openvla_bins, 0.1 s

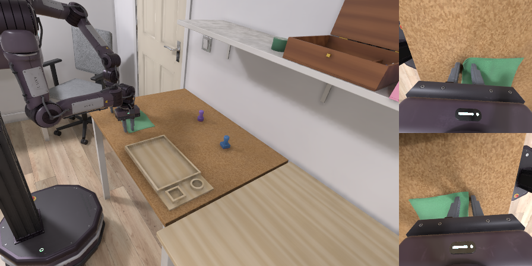R -363 -21 1232, -10 82 56, -83 24 -51, 26. L -484 -132 1377, -9 82 56, 83 -25 50, 26. Base. Camera 709, 11 -83 -54

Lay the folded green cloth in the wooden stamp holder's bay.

128 128 128 128 128 128 36 128 127 128 128 128 128 35 128 128 128
